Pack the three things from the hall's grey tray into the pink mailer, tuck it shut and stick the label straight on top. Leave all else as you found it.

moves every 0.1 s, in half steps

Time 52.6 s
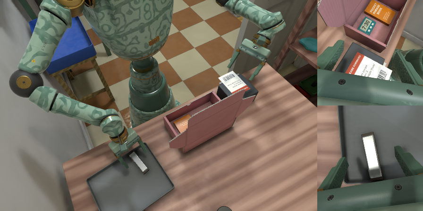C558 R458717316533587463425500434088e383626350 L566683394449569449429500570094e562651486

hold
hold
R499516502498500499460
R498532503498500499460
R498536503500500500470
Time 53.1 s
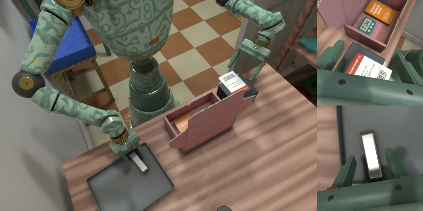C558 R458720316533586462425500434048e384628350 L566683394449569449429500570094e562651486

R499532502
R498528499
R499526502
R499520502
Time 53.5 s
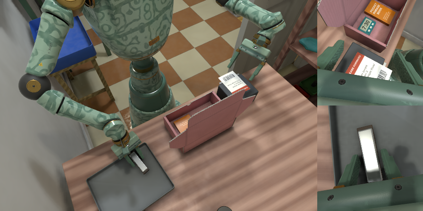C558 R458727316533587462425500434040e387632351 L566683394449569449429500570094e562651486

R500514500
R500508500
hold
hold
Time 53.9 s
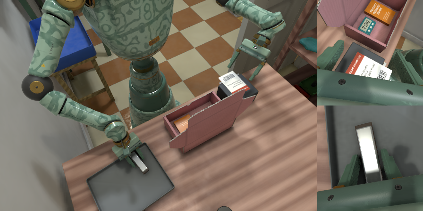C558 R458729316533587462425500434040e388633351 L567683394449569449429500570094e562651486

R499498502500500500494
hold
R498500499
R498500499500500500494
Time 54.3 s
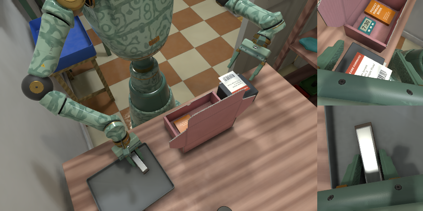C558 R458729316533587462425500434030e388633351 L567683394449569449429500570094e562651486

hold
R500498500500500500494
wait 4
R502458504
R506420509
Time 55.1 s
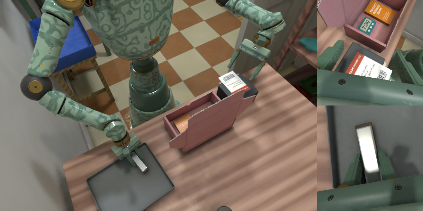C558 R458726316533587462425500434030e386631351 L567683394449569449429500570094e562651486

R518410521
R529416533500502500500
R540434546500504500500
R549454557500504500500
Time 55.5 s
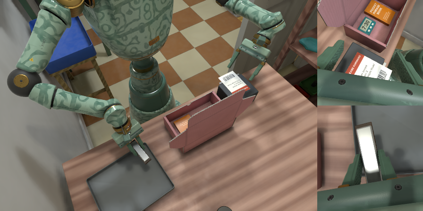C558 R463709323532587462424500435030e383624349 L566682394449569449429500570094e562651486

R560472562500506500500
R567484563500510500500e559528490
R573492557500510500500
R580496550500510500500
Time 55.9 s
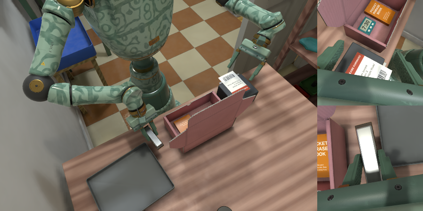C558 R478704336530587460420500440030e395630347 L566683394449569449429500570094e562651486

R583498545500510500500
R585498542498508499500
R586498540498508499500
R586498540500510500500
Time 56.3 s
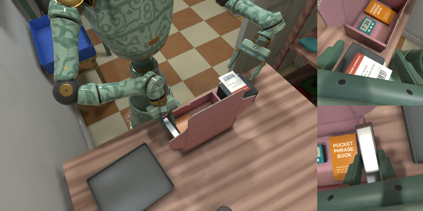C558 R494704344527587458416500445030e414639349 L566683394449569449429500570094e562651486

R588498541500510500500
R580498538498508499500
R548498525
R515498510501502498500
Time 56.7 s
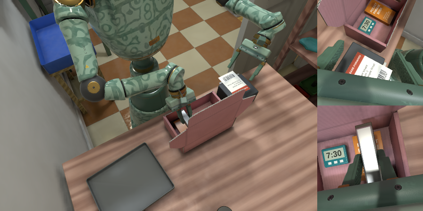C558 R512704353524587456413499451030e431643354 L567683394449569449429500570094e562651486

hold
hold
hold
hold
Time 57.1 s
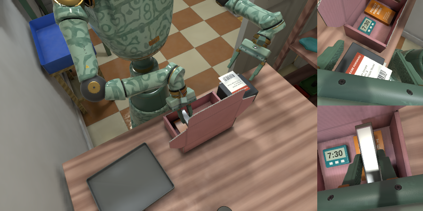C558 R512704353524587456412500452030e431643354 L567683394449569449429500570094e562651486

R511534490
R519570481
R515580488498498499500
R504574498
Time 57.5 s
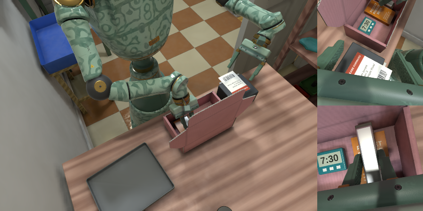C558 R515716350524587456412500452030e435646358 L567683394449569449429500570094e562651486

R499556502
R499538502
R497520501
R499506502
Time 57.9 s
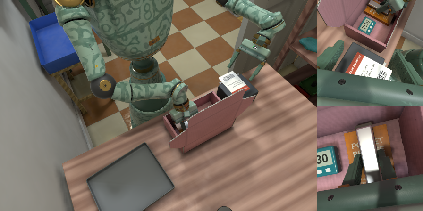C558 R515725350524586456413500451030e436649361 L566682394449569449429500570094e562651486

hold
hold
R499502502500500500520 L500498500500500500460
L500498500500500500460
L500500500500500500468
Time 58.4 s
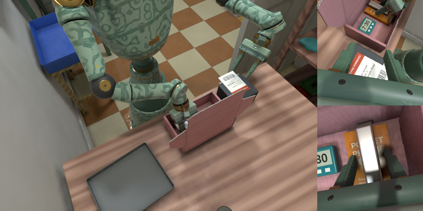C558 R515726350525586456413500451050e436649361 L567682394449569449429500570054e562651486

hold
hold
L497498501
R500476500
R500432500
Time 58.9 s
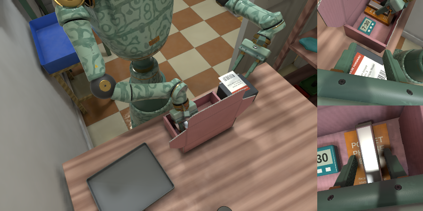C558 R515724350525586456413500451050e436649361 L566682394449569449429500570051e562651486

R497408498503502499500
R492412495506508499500
R482428491511514497500e479470470
R474446486518520495500
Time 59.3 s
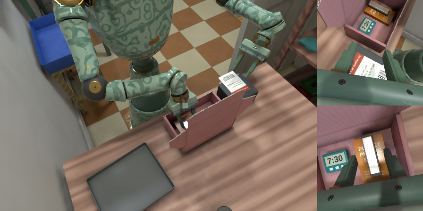C558 R513705349524588459410504456050e431643354 L566682394449569449429500570051e562651486

R467460484522524491500
R466466483524526489500
R466468483522526491500
R466468483522526491500
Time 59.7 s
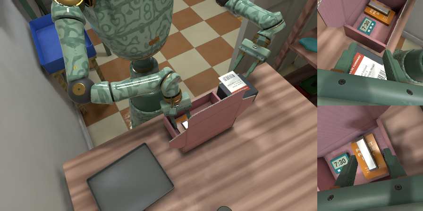C558 R507698346524592468405515473050e422639349 L566682394449569449429500570051e562651486

R466468483522526491500
R464468482522526491500
R466468483524526489500
R467468484525526490500
